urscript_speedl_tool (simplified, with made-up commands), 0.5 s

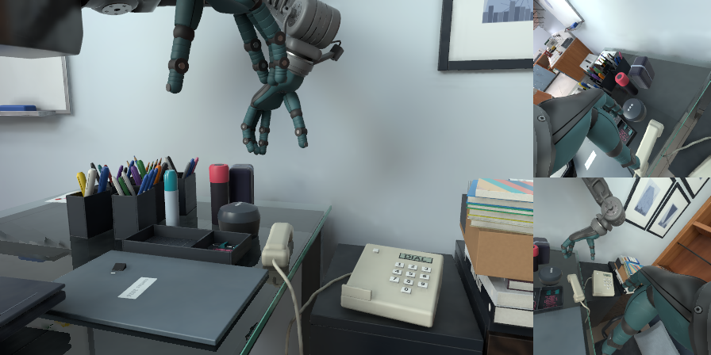R -49 -26 479, 3 99 14, 86 -10 50, 96, tips 15 -12 123, 21 106 124, 4 106 125, -13 107 122. L 25 80 764, 10 98 -19, 79 -19 -59, 83, tips 15 3 125, 21 -95 127, 4 -96 125, -12 -96 122. Base. Camera 1042, 0 19 98, 100 0 0

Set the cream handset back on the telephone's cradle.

right: speedl(in_tool([0.000, 0.000, 0.000, 0.00, 0.00, 0.00]), a=5)
right: rq_move(0)
right: set_thumb([0.000, 0.000, 0.000])
right: set_index([0.000, 0.000, 0.000])
right: set_middle([0.000, 0.000, 0.000])
right: set_ring([0.000, 0.000, 0.000])
left: speedl(in_tool([-0.016, -0.024, 0.160, -0.22, 0.02, -0.85]), a=5)
left: rq_move(55)
left: set_thumb([0.000, -0.009, 0.001])
left: set_index([0.000, 0.003, 0.001])
left: set_middle([0.000, 0.008, 0.000])
left: set_ring([0.000, 0.008, 0.000])
set_base([0.000, 0.000, 0.000])
